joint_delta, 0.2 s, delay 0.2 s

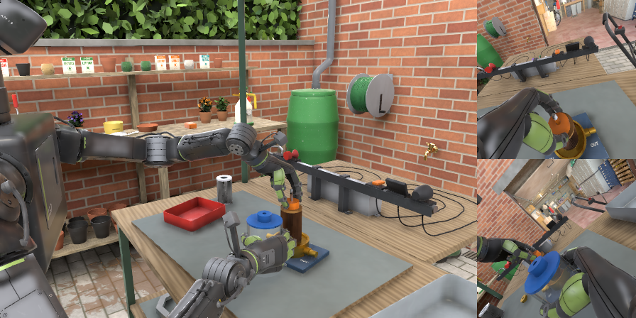R joints 24 27 -40 103 31 -21 89, 537 2 135, 20 96 -18, 98 -21 0, 75, tips 15 2 124, 21 92 125, 4 92 125, -13 93 122, -27 91 109. L joints 73 23 -66 82 35 -83 91, 652 101 171, 19 -28 -94, -83 -55 -1, 35, tips 15 -21 124, 24 -70 126, 6 -72 126, -10 -40 59, -21 -40 54. Torso joints 455. Base. Camera 255 -746 540, 28 92 -26, 96 -29 -3

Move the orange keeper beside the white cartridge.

R499500501502500499500485t500533497i499483500m501491500r500495500l501497501 L515498509502511483492485t501486497i499509498m500509497r500499498l500499498 B500500500
